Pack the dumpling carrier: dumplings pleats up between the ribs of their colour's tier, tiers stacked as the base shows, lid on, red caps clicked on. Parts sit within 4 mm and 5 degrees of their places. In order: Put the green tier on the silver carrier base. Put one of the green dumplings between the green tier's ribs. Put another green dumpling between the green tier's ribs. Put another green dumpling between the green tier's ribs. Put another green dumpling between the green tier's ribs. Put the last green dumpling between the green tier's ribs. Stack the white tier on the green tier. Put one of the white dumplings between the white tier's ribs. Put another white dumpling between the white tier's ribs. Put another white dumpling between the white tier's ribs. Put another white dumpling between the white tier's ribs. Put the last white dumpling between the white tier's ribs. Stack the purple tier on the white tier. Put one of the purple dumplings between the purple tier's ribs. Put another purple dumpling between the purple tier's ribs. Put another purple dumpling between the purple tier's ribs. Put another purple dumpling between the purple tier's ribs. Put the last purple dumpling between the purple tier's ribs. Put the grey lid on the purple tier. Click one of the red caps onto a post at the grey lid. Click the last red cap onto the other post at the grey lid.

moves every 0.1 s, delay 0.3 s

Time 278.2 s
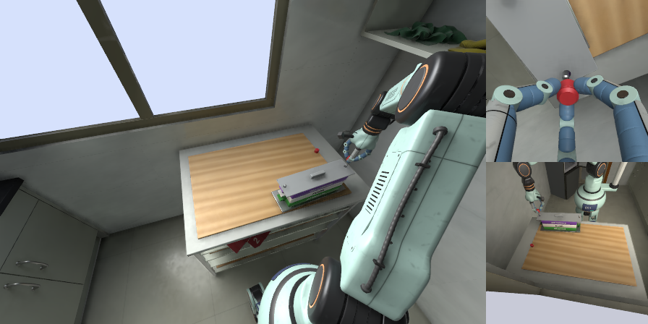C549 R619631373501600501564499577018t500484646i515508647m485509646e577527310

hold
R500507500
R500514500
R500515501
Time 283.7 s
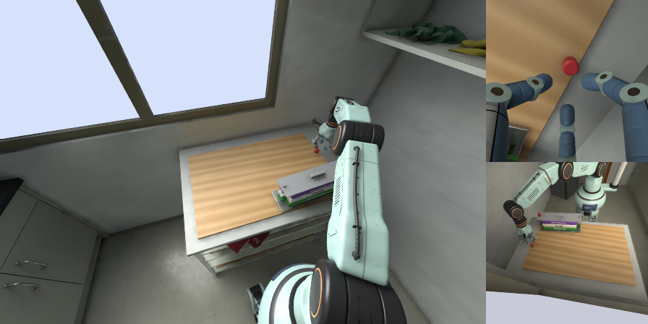C549 R612659425503600508598495519038t500473647i523513647m477514646e580580341

R500501500
hold
R500504500
R500509500
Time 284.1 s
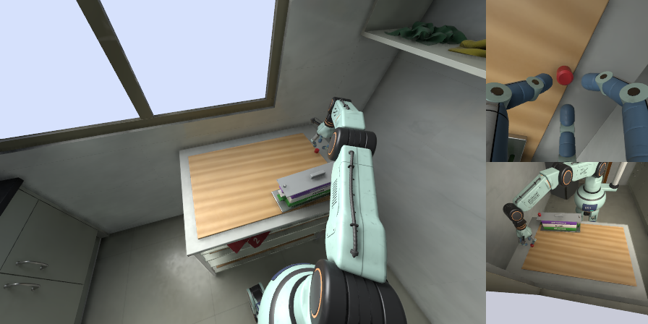C549 R612660427503600509598495517038t500473647i523513647m477514646e580583341

R500517500
R501523500499500500500
R501521500
R500516500
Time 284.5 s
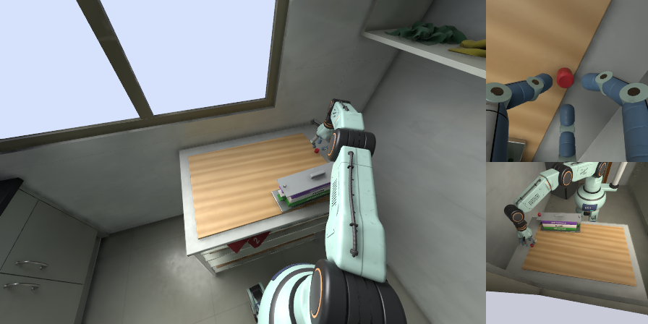C549 R612663427503600509598495518038t500473647i523513647m477514646e580584341

R500508500
R500503500
hold
hold
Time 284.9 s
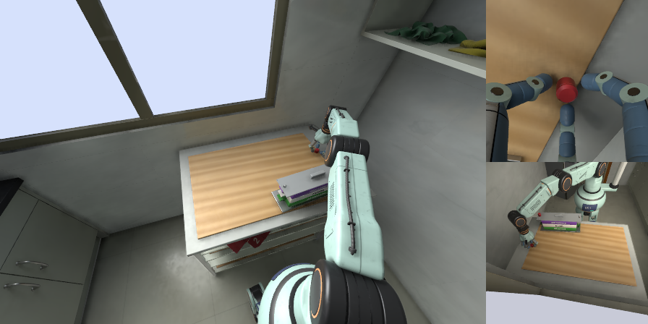C549 R612671427503600508598495518038t500473647i523513647m477514646e580592342

Rt500506500i495497500m503497500
hold
Rm504498500
Rt500506500i495497500m504498500
Rt500505500i495497500m504498500
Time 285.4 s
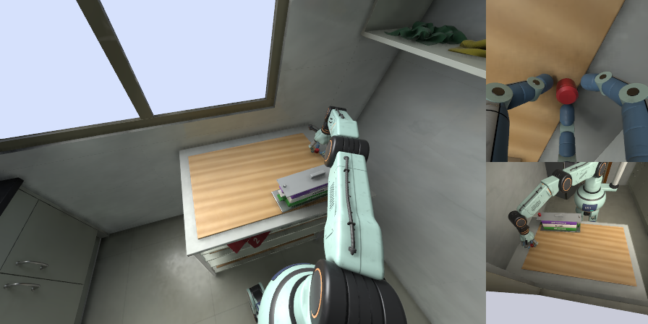C549 R612671427503600508598495518031t500477647i521512647m479512646e580592342

Rt500506500i495497500m504498500
Rt500506499i497499499m504498500
Rt500500499i499500499m501499500
Rt500504498i494496497m504497498
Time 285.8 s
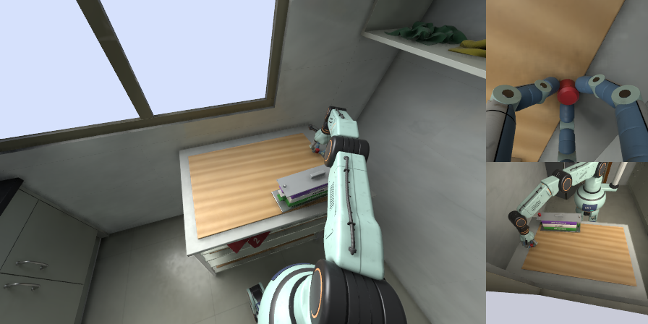C549 R612671427503600508598495518021t500483647i516509647m483510646e580591342

Rt500507497i490493495m508495496
hold
Ri492495496
hold
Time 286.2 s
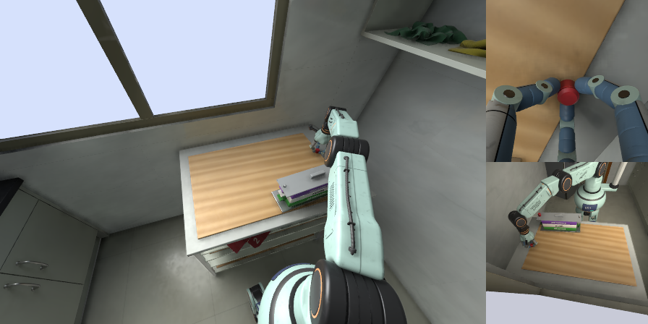C549 R612671427503600508598495518019t500484647i515509647m484509646e580591342

hold
R500495500
R499489499
R494482493500503500500
R487480485500506500500
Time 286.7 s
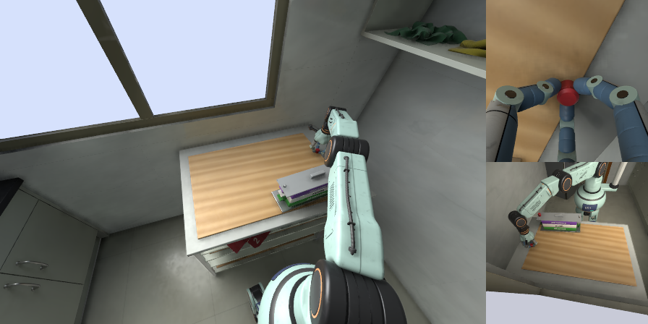C549 R612671427503600508598495518018t500484647i515508646m484509646e580591342

R479478475500510501500
R472480465499514501500
R469480461498516501500t500508496i491495496m509494495
R468481461498516501500t500509496i490494495m511494495
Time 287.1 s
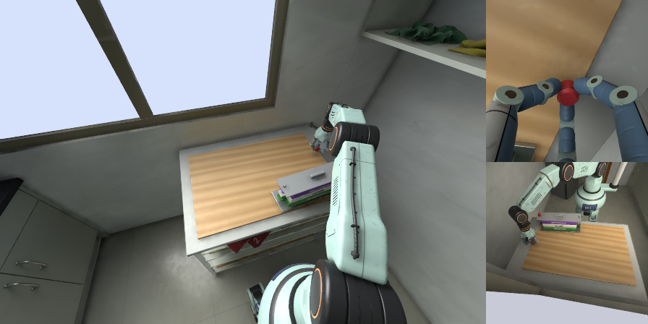C549 R607663421504600508599496509018t500484647i515508646m484510646e576570339

R467481460498516501500i489494495
R467482460498516501500m511494495
R468482461498516501500
R468481461498516501500m511493494
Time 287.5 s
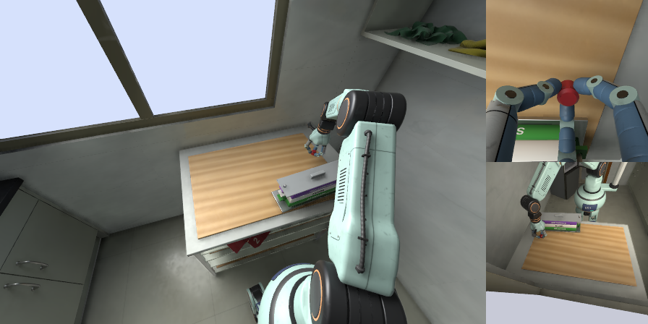C549 R593654404504600506599497485018t500485647i515508646m484510646e567546330

R468481461498516501500
R468482461499516500500
R468482461499516500500
R468481461498516501500
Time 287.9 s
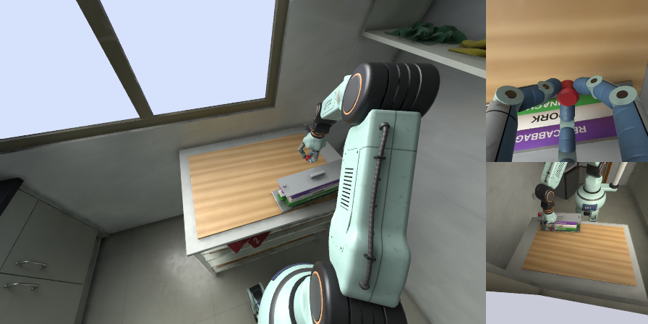C549 R579646387505600505593498462018t500485647i515508647m484510646e559530318

R468481462498516501500
R468481462498516500500
R468481462498516500500
R469483463499515500500
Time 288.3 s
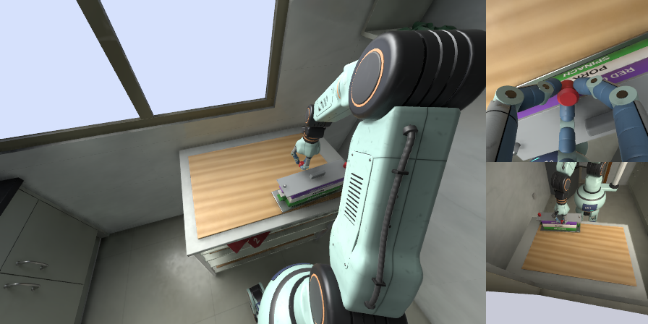C549 R565638370505600503581498441018t500485647i515508647m484509646e552518304

R470487465499515500500
R473492468498514500500
R482500478498509501500
R490506489499505501500t500507497i491495496m509494496
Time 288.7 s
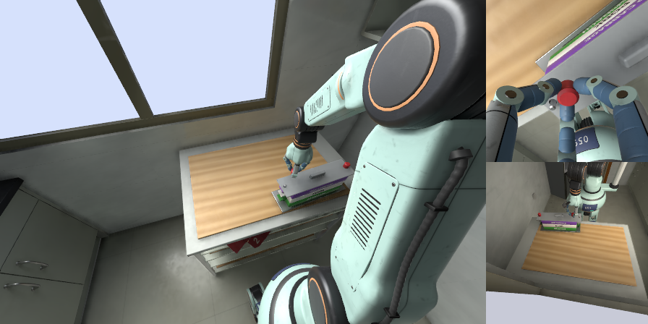C549 R551631354506600501565497424018t500485647i515508647m484509646e546511289

R496505496t500506497i492496496m507494496
R499502499m507495496
Ri492496497
hold
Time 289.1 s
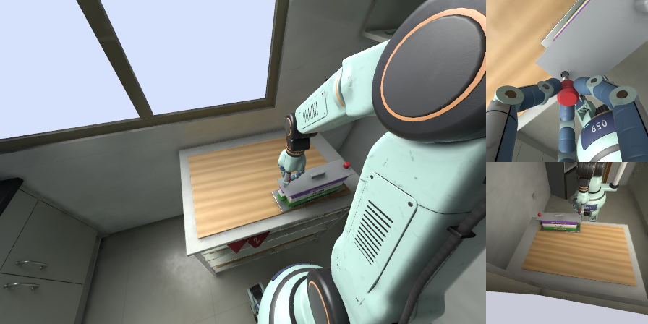C549 R545632347506600499557496418018t500484647i515508647m484509646e545509285

R500501500
R500507501
R500512501
R500514501
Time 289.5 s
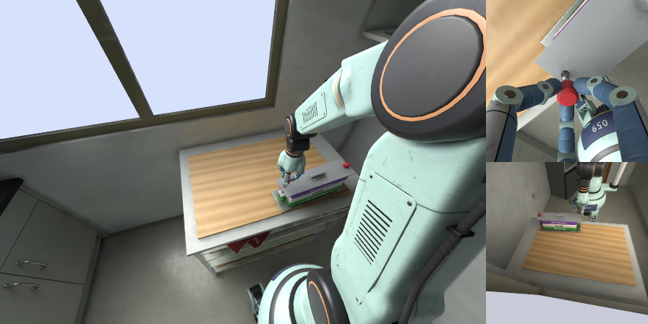C549 R546632347505600499557496418018t500484647i515509647m484509646e545509285

R500514500
R500512500
R500509500
R500506500
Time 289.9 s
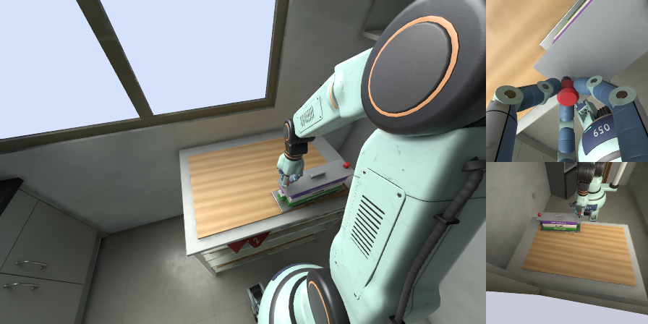C549 R546638348505600499557496418018t500484647i515509647m484509646e545511290

hold
hold
R501504501t500508496i490494494m510494495
R501507501t500514493i482489489m518490490
